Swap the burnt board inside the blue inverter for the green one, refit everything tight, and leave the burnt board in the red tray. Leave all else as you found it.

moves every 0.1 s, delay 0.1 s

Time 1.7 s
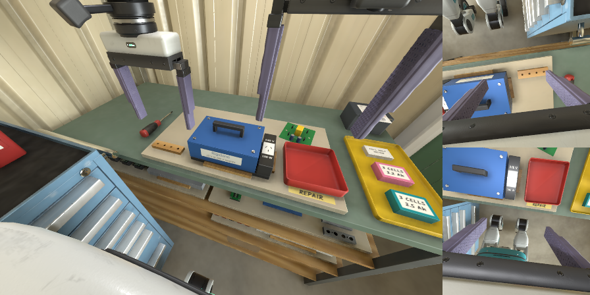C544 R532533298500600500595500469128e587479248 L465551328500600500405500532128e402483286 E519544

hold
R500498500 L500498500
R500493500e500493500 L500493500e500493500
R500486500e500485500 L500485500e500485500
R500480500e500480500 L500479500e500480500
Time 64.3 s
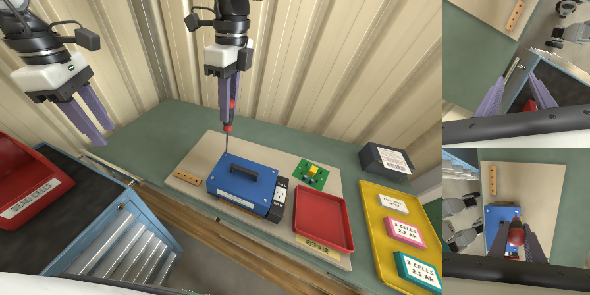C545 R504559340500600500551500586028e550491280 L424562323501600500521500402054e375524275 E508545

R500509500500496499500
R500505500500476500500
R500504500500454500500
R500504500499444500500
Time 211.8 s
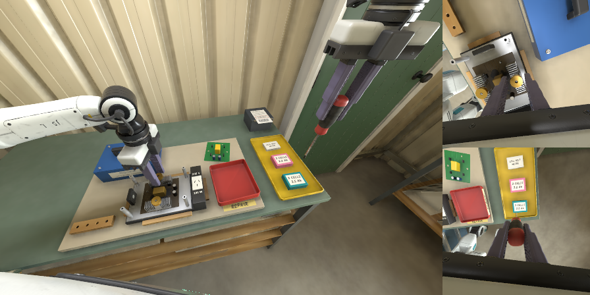C545 R564549326500600500600500495028e607504269 L447605319500600500501500600037e381538284 E508545

L500499500500525500500
L500499500500547500500
L500500500500556500500
L500500500500558500500
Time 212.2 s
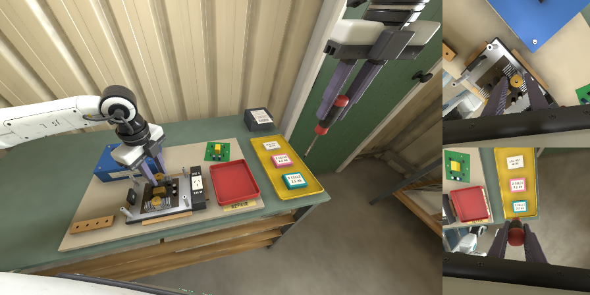C545 R564549326500600500600500495028e607504269 L447604319500600500548500588037e381538284 E508545

L500500500500559500500e501497501
L500500500500558500500
L500500500500558500500
L500500500500558500500
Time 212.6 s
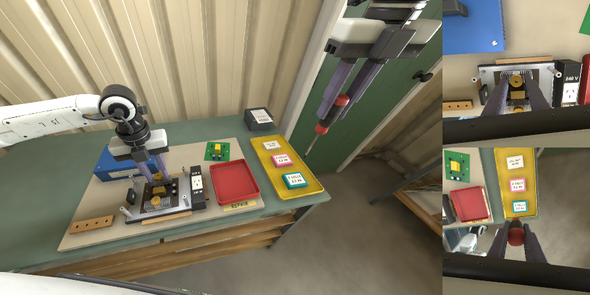C545 R564549326500600500600500495028e607504269 L447604319500600500598500518037e381537284 E508545

L500500500500558500500
L500500500500558500500e500497500
L500500500500559500500
L500500500500559500500
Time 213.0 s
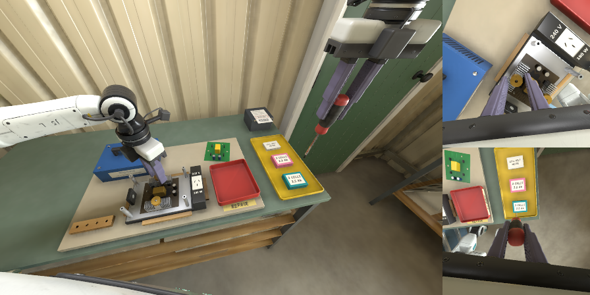C545 R564549326500600500600500495028e607504269 L447604319499600500576501435037e381537284 E508545

L500500500500558500500
L500500500500558500500
L500500500500558500500
L500500500500558500500e500497500
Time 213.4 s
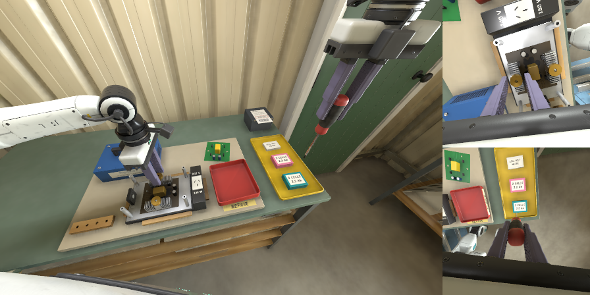C545 R564549326500600500600500495028e607504269 L447604319500600501485501401037e381538284 E508545

L500500500500558500500
L500500500500558500500
L500500500499558500500
L500500500500558501500
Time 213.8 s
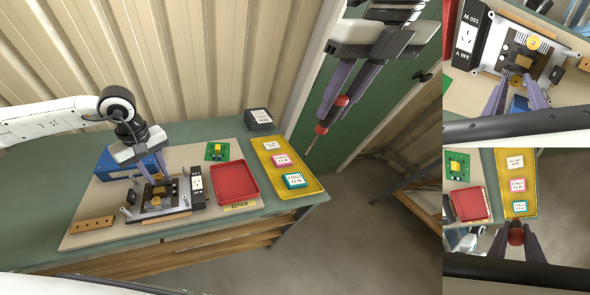C545 R564549326500600500600500495028e607504269 L447604319500600500420501440037e381537284 E508545

L500500500500558500500e499496500
L500500500500558500500
L500500500500558500500
L500500499500555500463
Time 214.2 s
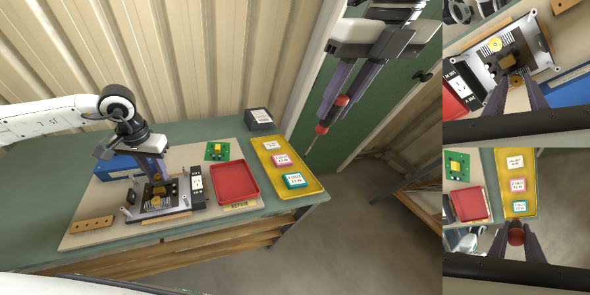C545 R564549326500600500600500495028e607504269 L447604319501600500403501524037e381536284 E508545

L499500500500534500500
hold
hold
hold
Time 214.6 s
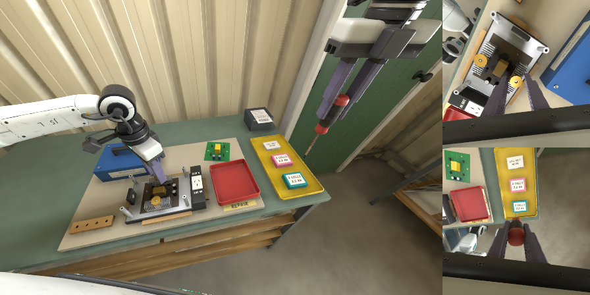C545 R564549326500600500600500495028e607504269 L447604319500600499421501561031e381537284 E508545

hold
L500500500500496500500
L500500500500476500500
L500500500500454500500
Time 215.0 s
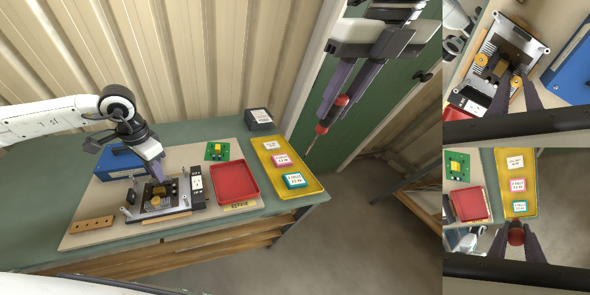C545 R564549326500600500600500495028e607504269 L447604319500600499417501555025e381537284 E508545

L500500500500444500500e500498500
L500500500500442500500
L500500500500441500500
L500500500500441500500
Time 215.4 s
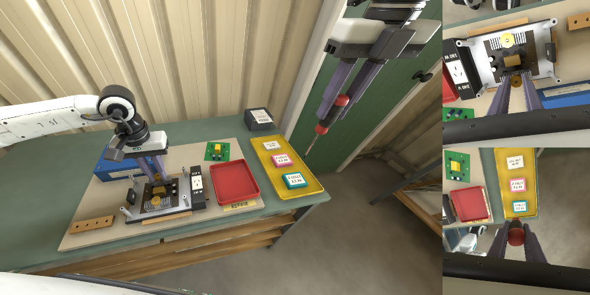C545 R564549326500600500600500495028e607504269 L447604319501600500403501474025e381537284 E508545

L500500500500442500500
L499500500500442500500e500498500
L499500500499442500500
L499500500499442500500
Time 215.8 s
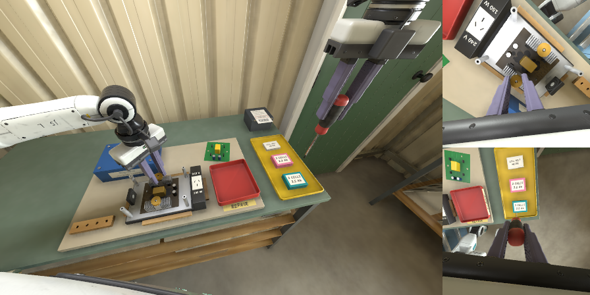C545 R564549326500600500600500495028e607504269 L447604319500600501460501408025e381538284 E508545

L499500500500441500500
L499500500500441500500
L499500500499442500500e501498501
L499500499499442500500
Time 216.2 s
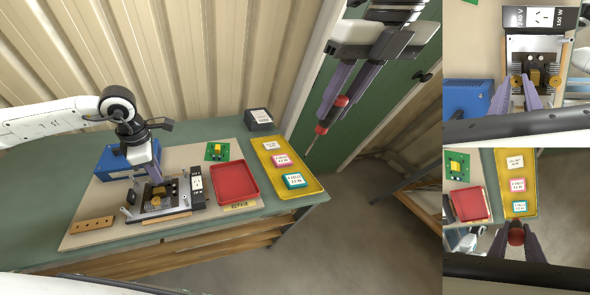C545 R564549326500600500600500495028e607504269 L447604319500600500546500411025e381538284 E508545

L499500499500441500500
L499500499500441500500
L499500499499442500500e501498501
L500500499499442500500
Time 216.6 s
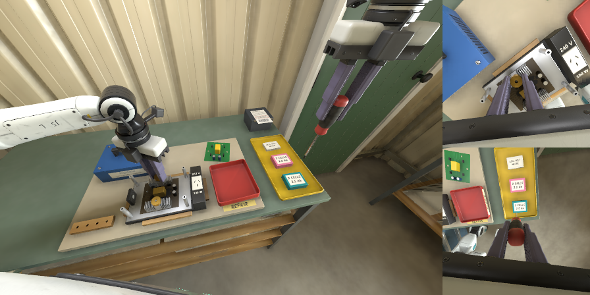C545 R564549326500600500600500495028e607504269 L447604320500600500598500481025e381538284 E508545

L500500499500442500500
L500500499500442500500
L500500499499442500500
L500500499499442500500e501498501
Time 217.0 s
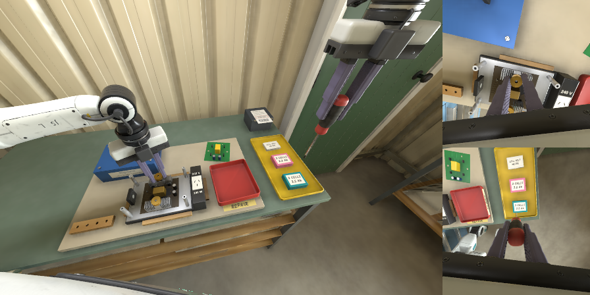C545 R564549326500600500600500495028e607504269 L447604319500600500577500564025e381538284 E508545

L500500500500442500500
L500500500500446500500
L500498500500466500500
L500495500500488500500
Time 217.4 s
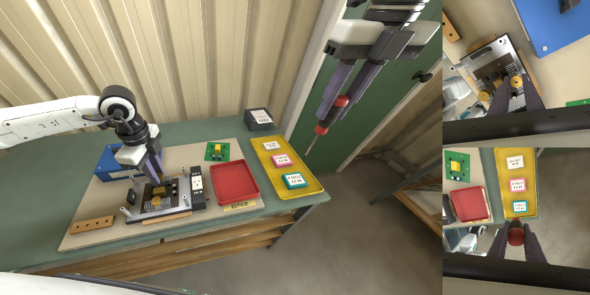C545 R564549326500600500600500495028e607504269 L447604319500600500506500600025e381538284 E508545

L501493500
L500492500
L500495500
hold
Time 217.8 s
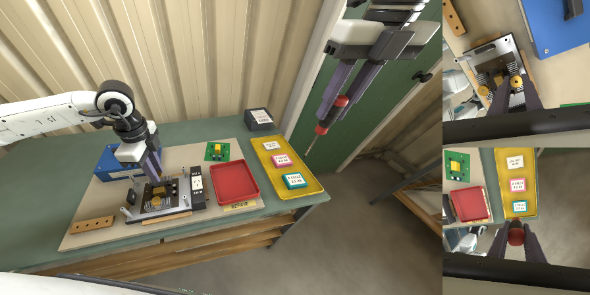C545 R564549326500600500600500495028e607504269 L447601319500600500501500600025e381537284 E508545

hold
L500486504500507500500
L500474508500515500500
L499479514500525500500
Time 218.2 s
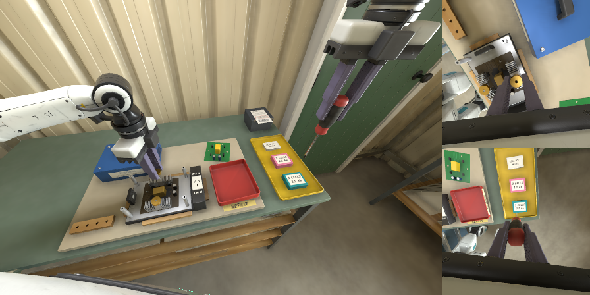C545 R564549326500600500600500495028e607504269 L447595321500600500513500599025e382535285 E508545

L499490520500534500500
L499497525500542500500e509497509
L499499528500549501500e510496510
L498500530501551500500
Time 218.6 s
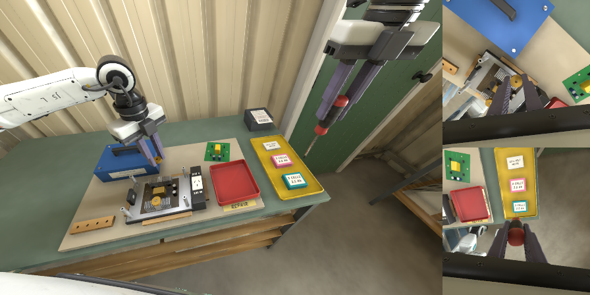C545 R564549326500600500600500495028e607504269 L447593330500600499561501579025e384535288 E508545

L498500530501552500500
L499500530501552500500
L499500529501551500500
L499501529501550500500
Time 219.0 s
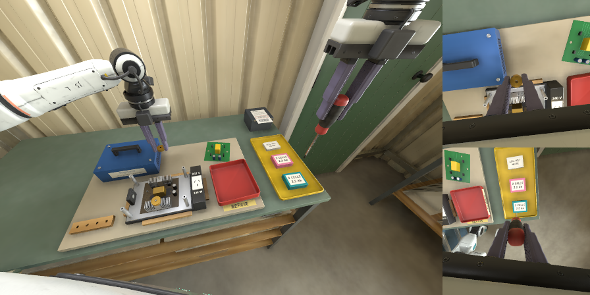C545 R564549326500600500600500495028e607504269 L446593343500600499599501513025e390534293 E508545

L498502527501548500500
L499507522501540499500
L499512517501531499500
L499519511501520500500
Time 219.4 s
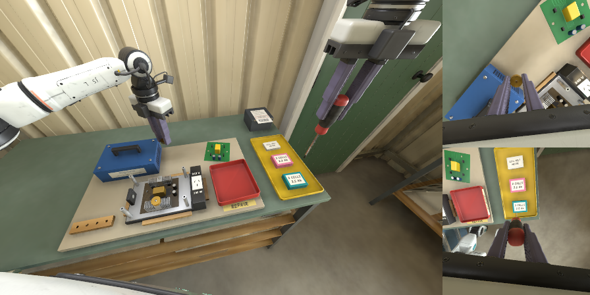C545 R564549326500600500600500495028e607504269 L445595354500600499586500449025e396535297 E508545

L500524506501510500500
L500527502500504500500
L500528501
L500530500e500509499
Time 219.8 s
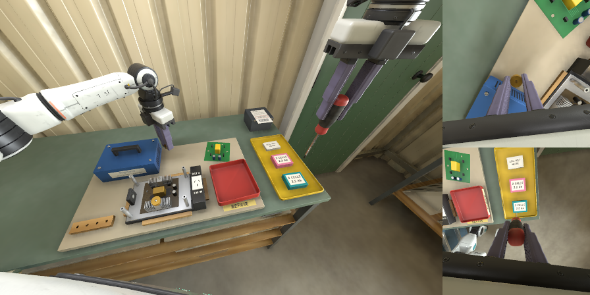C545 R564549326500600500600500495028e607504269 L445606356500600500578500437025e398539298 E508545

L500528500e500508499
L500519500
L500511500
L500506500
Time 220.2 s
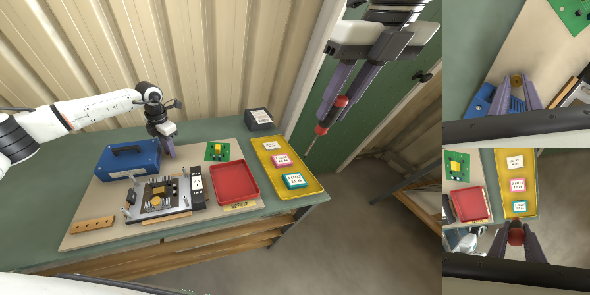C545 R564549326500600500600500495028e607504269 L445617356500600500578500437025e398543298 E508545

L500505499500500500517
L500503500
hold
hold
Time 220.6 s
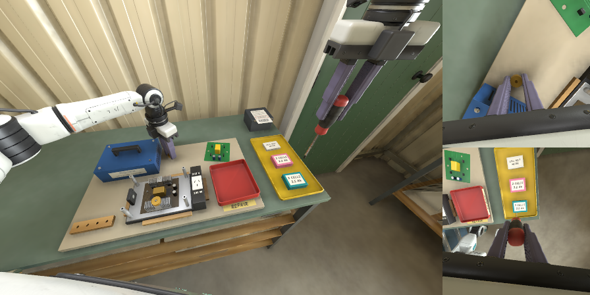C545 R564549326500600500600500495028e607504269 L445618356500600500578500437029e398544298 E508545

hold
hold
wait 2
L500484500
L500467500
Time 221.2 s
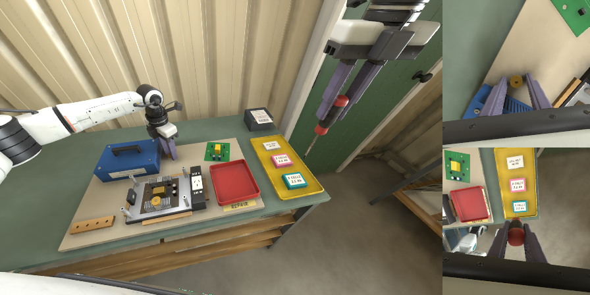C545 R564549326500600500600500495028e607504269 L445618356500600500578500437042e398544298 E508545

L500461500
L500463499500501500500
L500467495500507500500
L500472491500515501500
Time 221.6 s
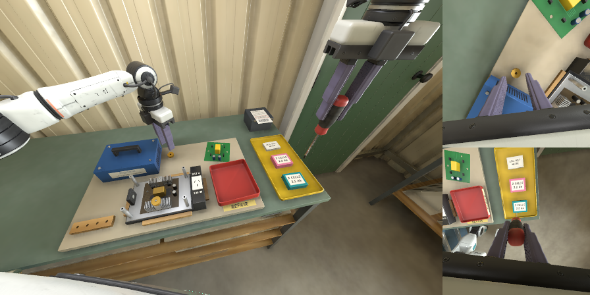C545 R564549326500600500600500495028e607504269 L445601356500600500577500436042e397538298 E508545

L501481486500525501500
L503491480499534500500
L503497475499542500500
L503501472500548500500
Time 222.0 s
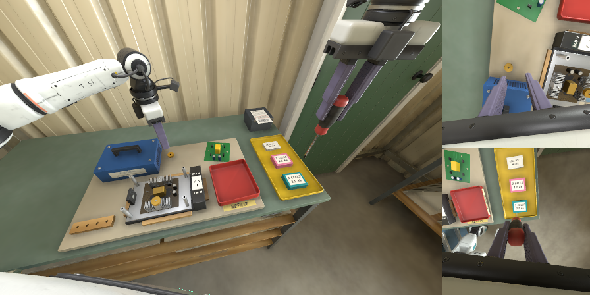C545 R564549326500600500600500495028e607504269 L446594349500600500542501409042e394535296 E508545

L502502471500550500500
L503502471499551500500e487499490
L503502470499551500500e489499491
L503502470499551500500e490501491
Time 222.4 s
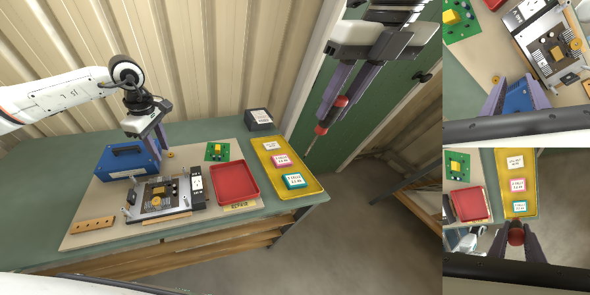C545 R564549326500600500600500495028e607504269 L448595334500600501458501409042e387536290 E508545

L503502471499550500500e491501492
L503501471499550500500e492500492
L503501470499551500500e492500492
L503502471499551500500e493501493
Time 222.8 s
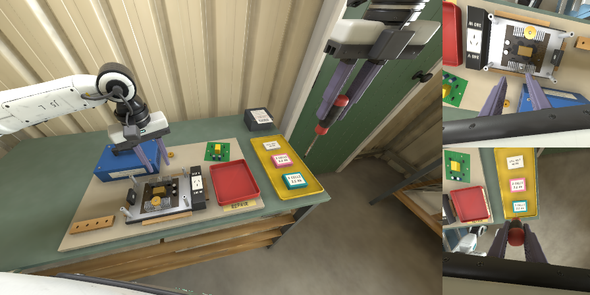C545 R564549326500600500600500495028e607504269 L449595323500600501410501456042e384535287 E508545

L503502471500550500500e494500493
L503502471500550500500
L503501471500548501500
L503502472499545501500
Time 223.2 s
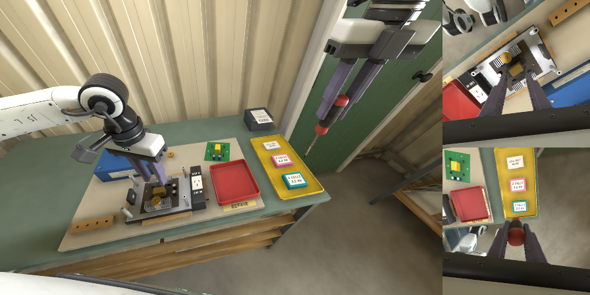C545 R564549326500600500600500495028e607504269 L450596310501600501405500532042e380536283 E508545

L503502474499541500500
L502501477499534500500
L501500486499520500500
hold
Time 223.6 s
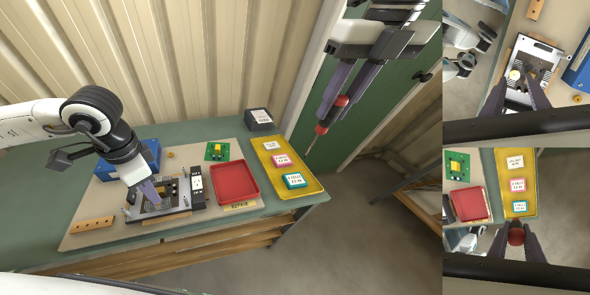C545 R564549326500600500600500495028e607504269 L452596299500600500438500579042e379537282 E508545

hold
L500501500500500500500
hold
L500501500
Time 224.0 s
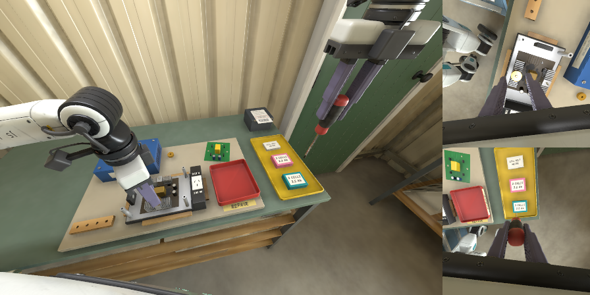C545 R564549326500600500600500495028e607504269 L452597299500600500439500579042e379537281 E508545

L500509500
L500517500
L499519500
L500517500
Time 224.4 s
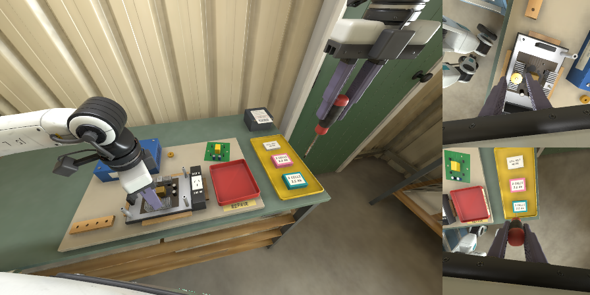C545 R564549326500600500600500495028e607504269 L451603299500600500439500579042e378539281 E508545

L500510500
hold
hold
L500499500501500500460
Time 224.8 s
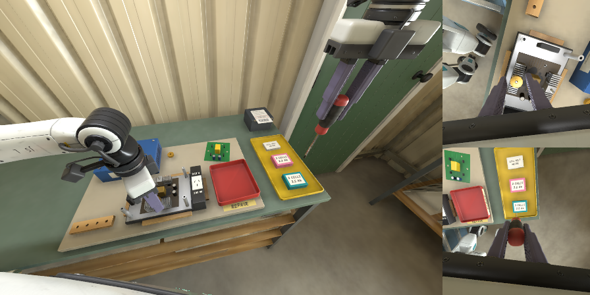C545 R564549326500600500600500495028e607504269 L451605299500600500439500579042e378540281 E508545

L500500500500500500460
L500500501500500500460
L500500500500500500467
hold
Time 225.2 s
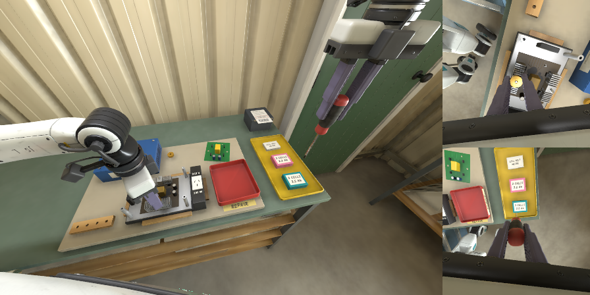C545 R564549326500600500600500495028e607504269 L451605299500600500439500579024e378540281 E508545

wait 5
L500500500500475500500e500497500
L500500500500450500500
L500500500500442500500
L500500500500442500500
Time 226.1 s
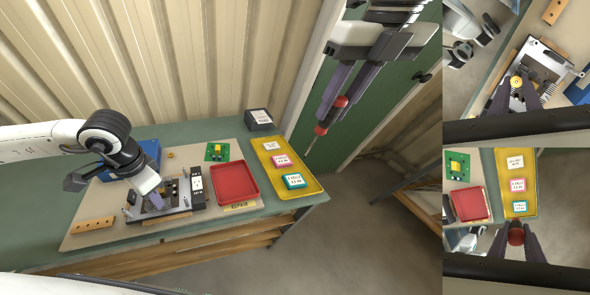C545 R564550326500600500600500495028e607505269 L451606299500600500414500551024e378540281 E508545

L500500501500442500500e501499501
L500500501500442500500
L499500501500441500500
L499500501500441500500
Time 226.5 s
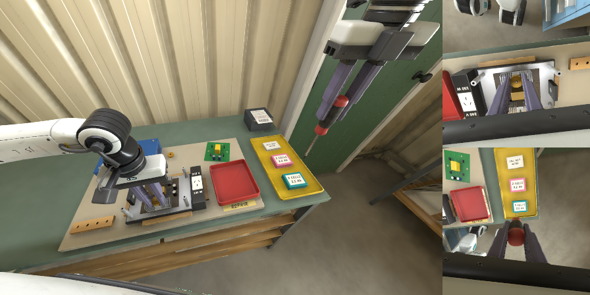C545 R564549326500600500600500495028e607504269 L452605299500600500406500466024e378540281 E508545

L499500500500442500500e500497500
L499500500500442500500
L499500500500441500500
L499500500500441500500
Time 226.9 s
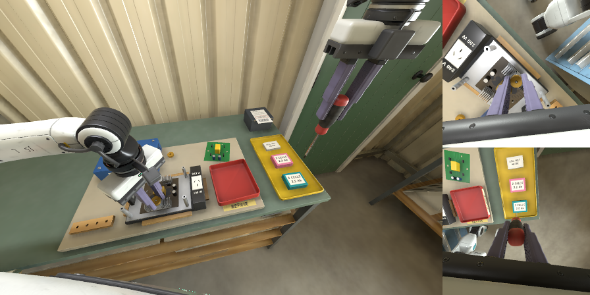C545 R564549326500600500600500495028e607504269 L452605299500600500468500405024e378540281 E508545

L499500500500442500500
L499500500500442500500
L499500499500442500500e498497499
L499500499500442500500
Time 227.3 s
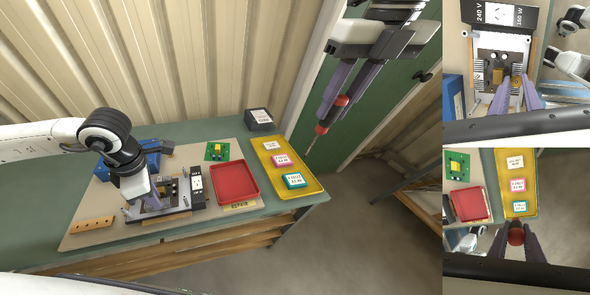C545 R564549326500600500600500495028e607504269 L452605299500600500554500416024e379541281 E508545

L499500499500442500500
L499500499500441500500
L499500499500441500500
L500500499500442500500
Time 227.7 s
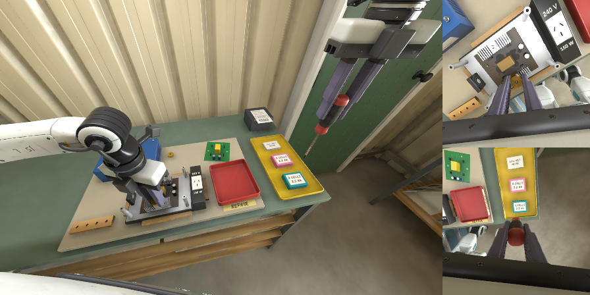C545 R564549326500600500600500495028e607504269 L451605299500600500599500489024e379540281 E508545

L500500499500442499500e500497499
L500500499500442499500
L500500499500442500500
L500500499500446500513
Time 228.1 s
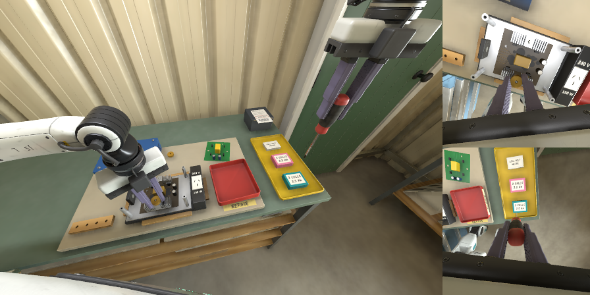C545 R564548326500600500600500495028e607504269 L451604299500600500571500570024e378540281 E508545

L500500499500466500500
L500500500500488500500
hold
L500500500500504500500
